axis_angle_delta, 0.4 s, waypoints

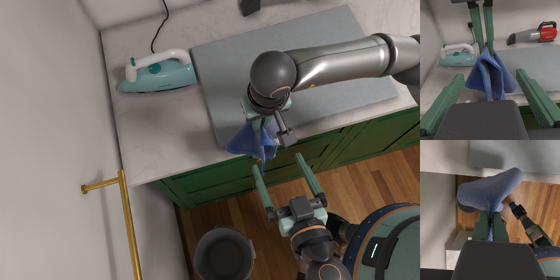R 491 -91 1237, 6 -6 -100, -71 -71 0, 7. L 417 -23 1245, 66 -67 -32, -71 -70 0, 80. Camera 396 175 1870, 25 -27 -93, -86 -50 -9

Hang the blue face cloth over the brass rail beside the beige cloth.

right position: 0.0 0.0 0.0; rotation: 0.27 -0.77 -0.58 0.1; gripper: 0.5
left position: 3.4 -3.4 -1.6; rotation: -0.98 0.21 -0.05 0.2
